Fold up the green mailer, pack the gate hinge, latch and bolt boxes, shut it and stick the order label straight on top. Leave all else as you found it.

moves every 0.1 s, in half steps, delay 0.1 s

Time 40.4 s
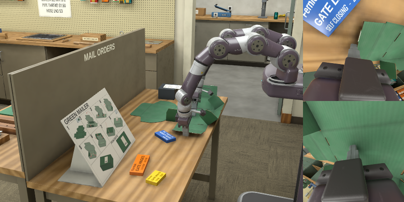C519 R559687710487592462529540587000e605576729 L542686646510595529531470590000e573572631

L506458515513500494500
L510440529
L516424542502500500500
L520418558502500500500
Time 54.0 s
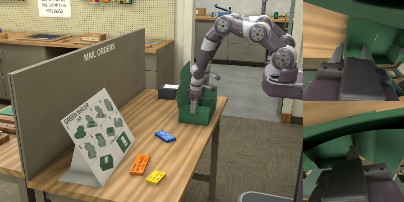C519 R576672741496599489533512594000e614556740 L556669689497598517532484594056e587551663

L493536495485498524500
L490532497502498528500
L487526496514498530500
L485522490516498530500
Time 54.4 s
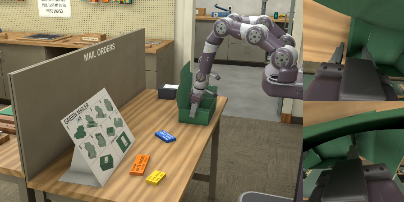C519 R576672741496599489533512594000e614556740 L555676689480597512532495595056e587554669

L482518486514498530500
L484516486506500529500
L486512488494500529500
L489510489486500528500
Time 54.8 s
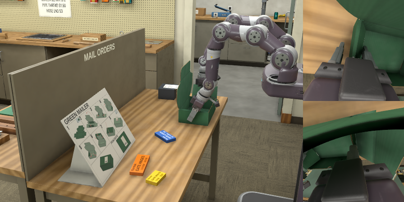C519 R576672741496599489533512594000e614556740 L551680686459589519533495594056e586559668

L490508489481500527500
L495504493486500516500
L499500496
hold
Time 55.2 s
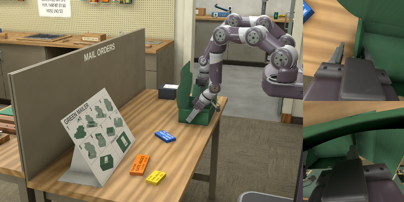C519 R576672741496599489533512594000e614556740 L549681685446583510532510594057e588564674

hold
L502500500500500500460
L502500500500500500460
L500500498498500500460
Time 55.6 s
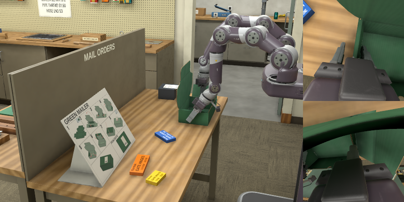C519 R576672741496599489533512594000e614556740 L550681685446583510532510594036e588564674

L500498498
R504510497
hold
R504504497 L499500496498498500494
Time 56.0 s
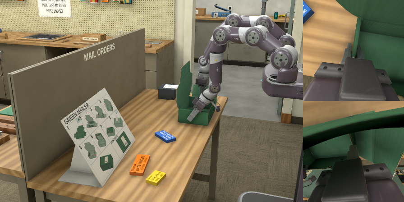C519 R576672741496599489533512594000e614556740 L550681685446583511532509594016e589564674

R506480497
R506450499
R509420505
R516408514500500502500
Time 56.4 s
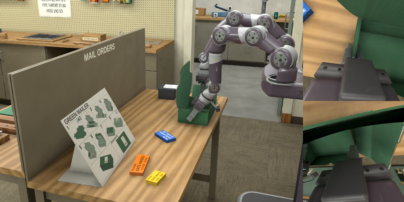C519 R576665742496599489533512594000e616552739 L549681685446584511532508594015e588564673

R523426539497500506500
R531452568493500511500
R534472586492502513500
R534482592492502513500
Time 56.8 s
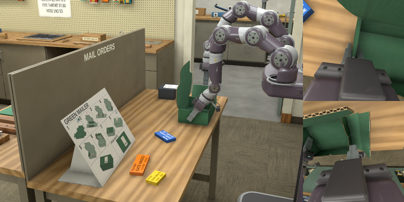C519 R581651753489598485532517593000e625539744 L549681685446584511532508594015e588564673

R534488590492502515500
R533488584492502515500 L502500498494500503500
R523492549495502509500
R508496515
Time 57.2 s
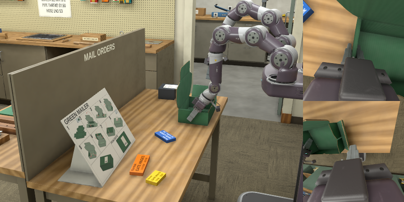C519 R588649772478595479531527591000e634539757 L550681685446584511532508594015e588564673

L499502496
hold
hold
hold
